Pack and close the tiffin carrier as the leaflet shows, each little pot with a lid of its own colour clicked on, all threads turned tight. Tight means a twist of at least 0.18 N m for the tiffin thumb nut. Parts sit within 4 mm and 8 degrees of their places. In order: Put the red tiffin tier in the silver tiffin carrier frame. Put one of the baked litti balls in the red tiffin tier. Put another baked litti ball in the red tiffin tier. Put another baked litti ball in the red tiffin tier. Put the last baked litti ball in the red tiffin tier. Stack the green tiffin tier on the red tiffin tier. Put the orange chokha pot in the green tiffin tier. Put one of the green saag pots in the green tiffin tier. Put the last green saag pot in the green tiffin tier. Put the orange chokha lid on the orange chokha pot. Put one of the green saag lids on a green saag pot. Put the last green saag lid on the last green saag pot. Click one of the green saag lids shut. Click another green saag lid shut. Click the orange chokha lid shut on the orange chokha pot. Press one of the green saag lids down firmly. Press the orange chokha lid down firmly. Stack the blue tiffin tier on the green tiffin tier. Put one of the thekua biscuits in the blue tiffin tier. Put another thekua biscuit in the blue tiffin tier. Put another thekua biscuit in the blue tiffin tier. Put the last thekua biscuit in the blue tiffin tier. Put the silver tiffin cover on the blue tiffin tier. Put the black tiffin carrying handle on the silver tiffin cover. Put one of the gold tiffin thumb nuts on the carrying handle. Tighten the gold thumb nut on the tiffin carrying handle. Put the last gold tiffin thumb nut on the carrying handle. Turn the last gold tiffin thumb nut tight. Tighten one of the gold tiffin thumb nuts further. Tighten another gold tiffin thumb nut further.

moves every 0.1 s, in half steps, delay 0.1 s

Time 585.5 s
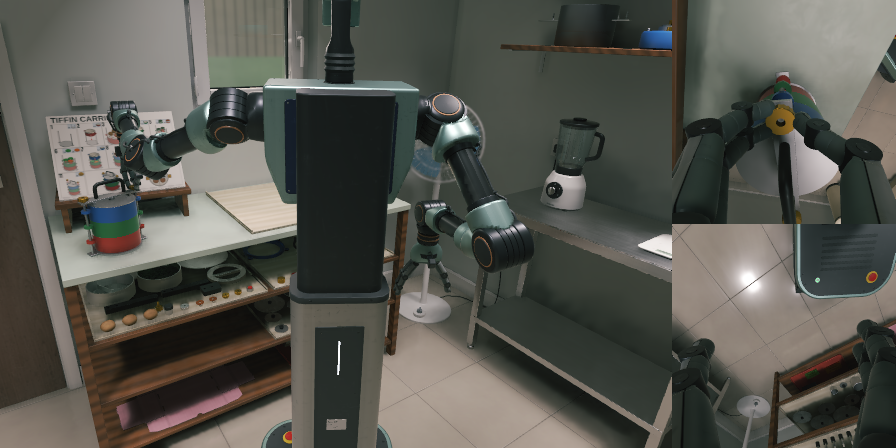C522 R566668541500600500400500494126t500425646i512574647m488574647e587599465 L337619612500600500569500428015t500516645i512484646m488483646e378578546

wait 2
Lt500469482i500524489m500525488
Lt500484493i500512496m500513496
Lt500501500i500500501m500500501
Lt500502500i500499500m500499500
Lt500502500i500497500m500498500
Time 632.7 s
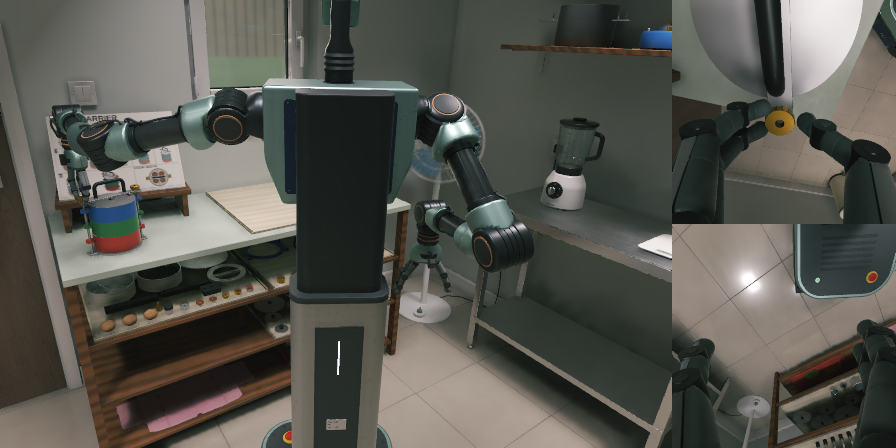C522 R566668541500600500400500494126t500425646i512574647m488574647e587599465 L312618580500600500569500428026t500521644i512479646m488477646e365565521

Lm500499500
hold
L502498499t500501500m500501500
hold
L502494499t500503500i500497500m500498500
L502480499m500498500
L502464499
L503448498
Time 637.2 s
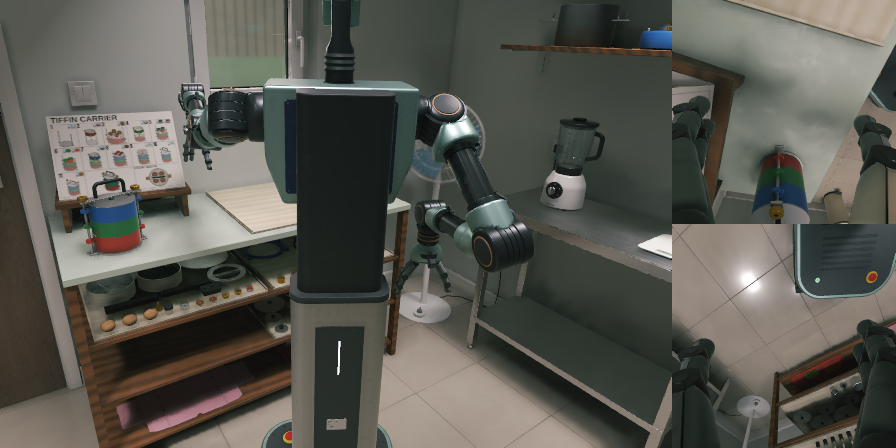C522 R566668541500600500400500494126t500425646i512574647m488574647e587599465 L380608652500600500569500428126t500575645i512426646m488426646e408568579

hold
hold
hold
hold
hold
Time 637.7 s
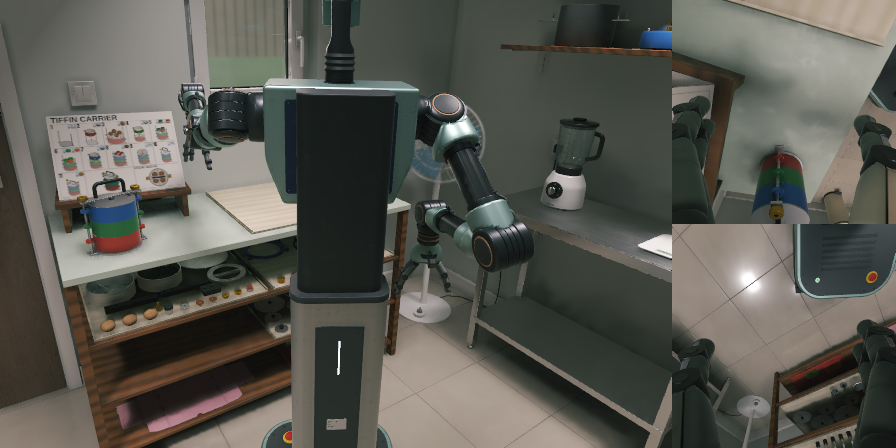C522 R566668541500600500400500494126t500425646i512574647m488574647e587599465 L380608652500600500569500428126t500575645i512426646m488426646e408568579

done
